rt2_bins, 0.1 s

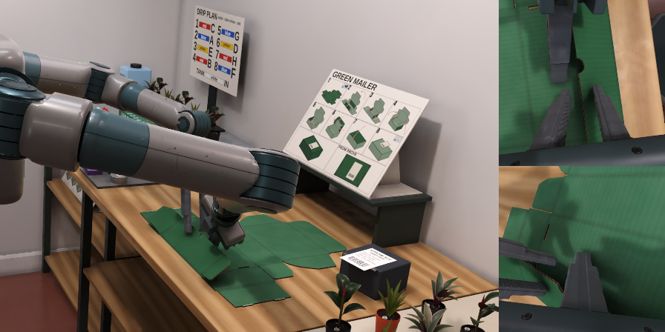R 615 47 18, 22 65 -73, 19 -76 -62, 0. L 583 87 47, -2 -29 -96, -100 -1 2, 33. Base. Camera -158 -1354 721, 50 82 -29, 87 -49 11

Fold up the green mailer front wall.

0 128 128 128 128 128 128 255 128 128 128 128 128 128 195 128 128 128
